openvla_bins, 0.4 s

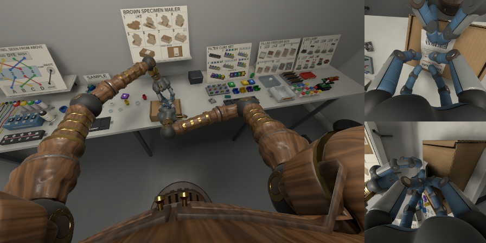R -105 -100 864, -11 -55 83, -67 66 34, 2, tips 0 -11 178, 11 0 179, 0 11 178, -11 0 178. L -97 -160 914, 37 68 63, -47 73 -50, 34, tips 0 26 179, 26 0 179, 0 -27 179, -25 0 178. Base. Head -8 56. Camera 768, 0 -56 -83

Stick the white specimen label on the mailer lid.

128 128 128 128 128 128 0 128 128 128 128 128 128 128 128 128 128 128 128 128 129 130 128 128 128 44 128 129 128 128 128 128 128 128 128 127 128 128 128 128 128 128 128
